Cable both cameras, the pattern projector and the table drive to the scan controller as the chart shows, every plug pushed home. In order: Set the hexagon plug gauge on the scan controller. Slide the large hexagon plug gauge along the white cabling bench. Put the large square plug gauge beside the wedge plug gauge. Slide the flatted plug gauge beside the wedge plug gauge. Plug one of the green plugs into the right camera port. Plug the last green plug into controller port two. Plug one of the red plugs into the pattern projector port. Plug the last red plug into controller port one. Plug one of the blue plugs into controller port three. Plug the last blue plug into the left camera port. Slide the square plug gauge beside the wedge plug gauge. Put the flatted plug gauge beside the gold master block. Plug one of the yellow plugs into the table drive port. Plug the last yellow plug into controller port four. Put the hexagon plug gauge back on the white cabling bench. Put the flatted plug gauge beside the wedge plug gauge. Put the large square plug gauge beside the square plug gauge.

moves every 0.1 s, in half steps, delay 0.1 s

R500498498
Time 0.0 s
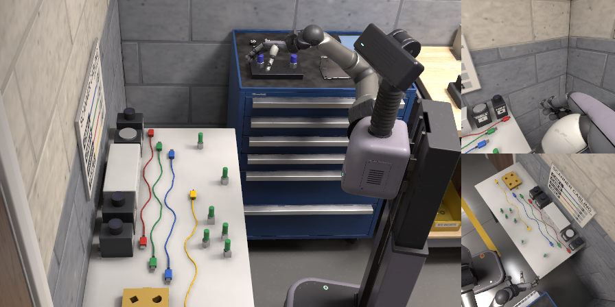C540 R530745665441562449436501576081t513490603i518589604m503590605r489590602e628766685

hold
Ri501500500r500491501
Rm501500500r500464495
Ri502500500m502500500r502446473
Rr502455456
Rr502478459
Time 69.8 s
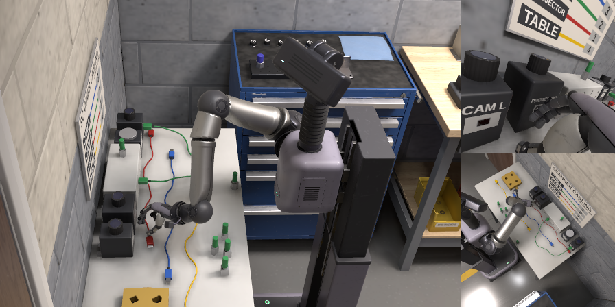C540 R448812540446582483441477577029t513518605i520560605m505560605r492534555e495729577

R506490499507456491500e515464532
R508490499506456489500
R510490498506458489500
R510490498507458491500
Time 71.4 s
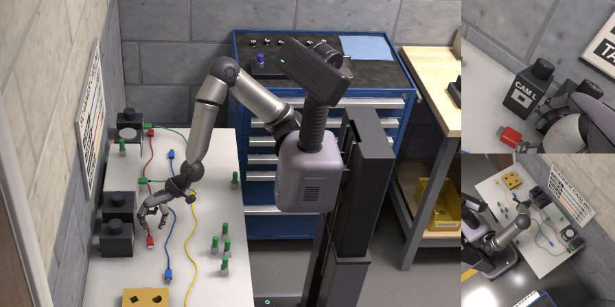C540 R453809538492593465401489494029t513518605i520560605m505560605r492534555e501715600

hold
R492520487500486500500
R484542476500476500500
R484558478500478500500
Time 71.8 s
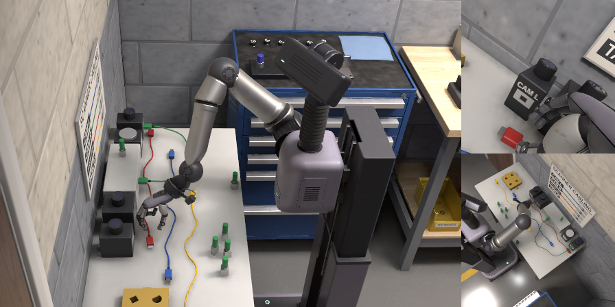C540 R452810537493593465401489489029t513518605i520560605m505560605r492534555e500716601

R490558487
R497540496
hold
hold
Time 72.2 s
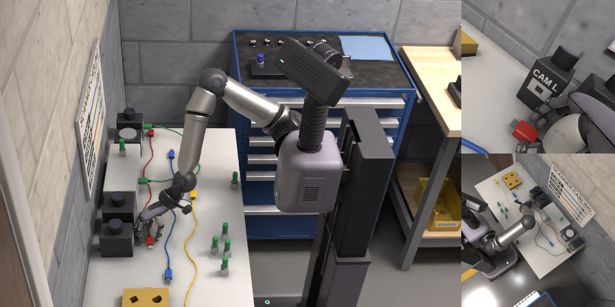C540 R451819535496593465402489482029t513518605i520560605m505560605r492534555e494726601

R502500498t500505500i500495500m500496500
R502500498t500510500m500490500
Rt500505500i500494500m500495500
Rt500505500i500494500m500494500
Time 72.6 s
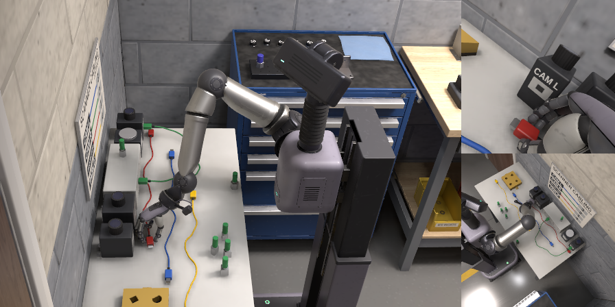C540 R451820535496593465402489482019t513524605i520556606m505555606r492534555e493726601

Rt500501500i500496500m500499500
Rt501513496i499495498m500493497r500500499
Rt502525490i498490496m500488494r500500497
Rt504533484i498486494m499484492
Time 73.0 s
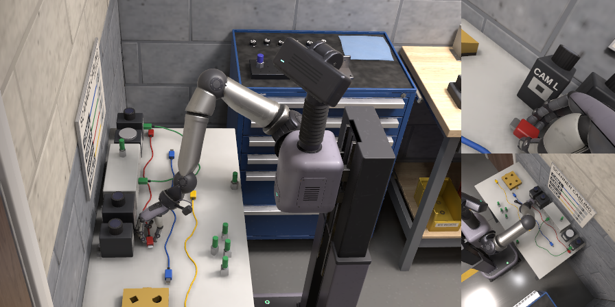C540 R451820535496593465402489482016t513525605i520554606m505553605r492534555e493726601

R502496498t503531485i498485494
R504482497i498484494m499484492r500500498
R507464495r500500498
R514444486500504500500r500500498
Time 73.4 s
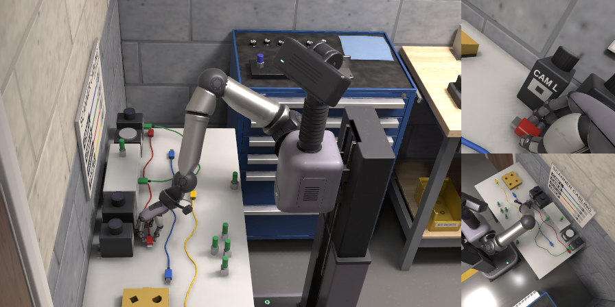C540 R451818535496593465402489482014t513527604i519554605m504553605r492534552e494726601

R522430474500512500500
R530422461500526500500r500500498e559428438
R535420450500536500500
R537424441500542500500
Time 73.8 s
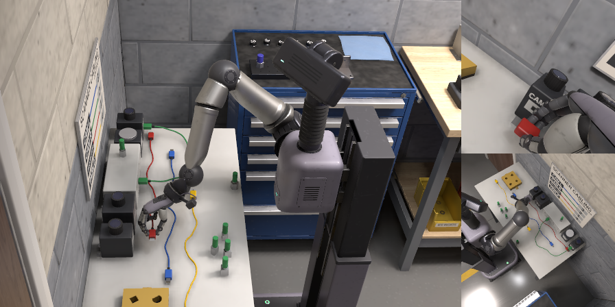C540 R455806530492593465401489492014t513527604i519554605m505553605r492534550e501715595

R536428436500544500500r500501498e582450404
R534432432500546502500e558472428
R532436432500546500500e523494456
R529440443500544498500e504508471
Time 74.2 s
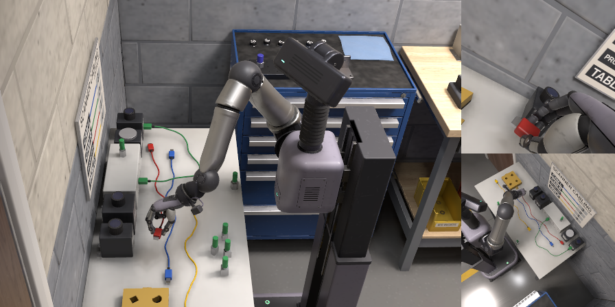C540 R460793518482593468403488520014t513527604i519554605m505553605r492535548e515706579

R523448456500544498500r500501499e500510472
R519458479499544496500e493512481
R511470504499544496500e489512492
R503486532497544494500
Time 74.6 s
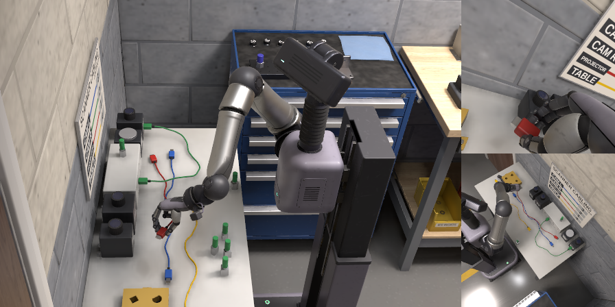C540 R464784512475593474412490546014t513527604i519554605m505553605r492536547e515707574

R495500556497544494500
R491514572495546495500
R489526583495546495500
R487536587495544497500
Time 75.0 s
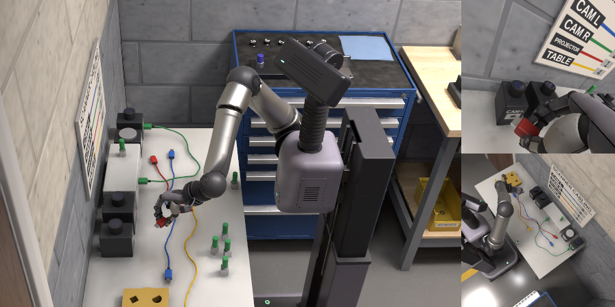C540 R463784520472594478425493566014t513527604i519554605m505553605r492536546e514708576

R485542587497544496500
R487548585495544497500
R486554581495544497500t502529486
R486562575495544497500
